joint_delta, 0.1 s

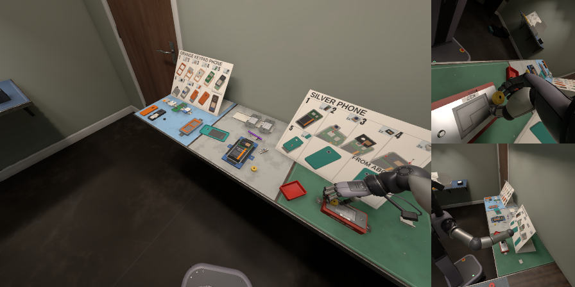R joints 107 81 58 81 -48 -77 -97, 413 -376 44, 0 -1 -100, 6 100 -1, 32, tips 13 17 105, 18 62 105, 3 62 105, -10 62 102. Torso joints 715. Base. Camera 129 9 588, 67 11 -73, 15 -99 0

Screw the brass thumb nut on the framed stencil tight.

R452365509385486312186499t500499500i500501500m500500500r500500500 B500500500
